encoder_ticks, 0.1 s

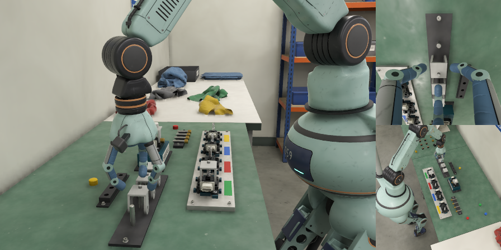R joints -18 39 95 -8 41 68, 486 150 76, -3 -6 -100, 71 -70 2, 54, tips 0 -35 147, 31 17 147, -30 17 147. Torso joints 278. Base. Camera 471 773 364, -14 -95 -27, -99 15 -2
1847,2489,3130,1961,2520,2823,54,0,-35,147,31,17,147,-30,17,147,278,0,0,2048

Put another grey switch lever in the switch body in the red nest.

1847,2489,3132,1960,2516,2823,54,0,-35,147,31,17,147,-30,17,147,278,0,0,2048
